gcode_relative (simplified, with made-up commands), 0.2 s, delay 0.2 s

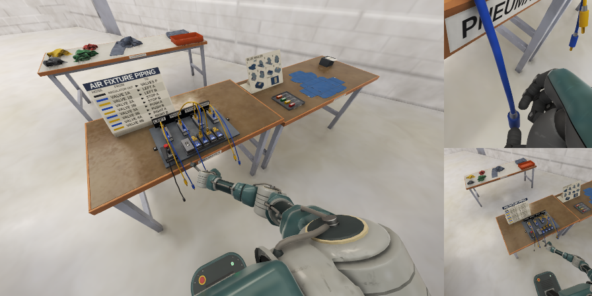R 556 -132 728, 19 20 -96, 42 -90 -11, 14, tips 17 26 107, 17 67 108, 6 43 74, -10 40 66, -21 39 59. Base. Head -23 50. Camera 124 -33 1562, 59 -25 -77, -39 -92 0

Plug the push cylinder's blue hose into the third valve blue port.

G91 G1 X0.0 Y0.0 Z0.0 A0.0 B0.0 C0.0 S5.6
M100 (thumb) -0.1 1.7 0.3
M100 (index) 0.3 -3.3 0.1
